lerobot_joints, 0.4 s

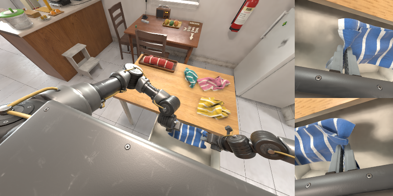R joints 71 58 -118 128 -32 -34 -41, 349 -258 863, 19 30 -93, 3 -95 -31, 5. L joints 66 0 -106 108 -65 -43 9, 351 -64 863, 20 -31 -93, -3 -95 31, 6. Torso joints 837. Base. Camera 115 26 1519, 50 20 -84, 37 -93 0
{"right_j1.pos": 71.0, "right_j2.pos": 57.5, "right_j3.pos": -118.5, "right_j4.pos": 128.0, "right_j5.pos": -32.3, "right_j6.pos": -33.8, "right_j7.pos": -41.2, "right_grip.pos": 5, "left_j1.pos": 66.5, "left_j2.pos": 0.2, "left_j3.pos": -105.9, "left_j4.pos": 108.5, "left_j5.pos": -65.0, "left_j6.pos": -43.3, "left_j7.pos": 9.3, "left_grip.pos": 5, "t1.pos": 837.0, "forward.pos": 0.0, "left.pos": 0.0, "turn_left.pos": 0.0}

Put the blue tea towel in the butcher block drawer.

{"right_j1.pos": 60.8, "right_j2.pos": 55.7, "right_j3.pos": -118.1, "right_j4.pos": 118.5, "right_j5.pos": -19.7, "right_j6.pos": -33.7, "right_j7.pos": -53.9, "right_grip.pos": 4, "left_j1.pos": 60.6, "left_j2.pos": 0.9, "left_j3.pos": -111.2, "left_j4.pos": 99.7, "left_j5.pos": -51.0, "left_j6.pos": -46.7, "left_j7.pos": -5.6, "left_grip.pos": 4, "t1.pos": 837.4, "forward.pos": 0.0, "left.pos": 0.0, "turn_left.pos": 0.0}
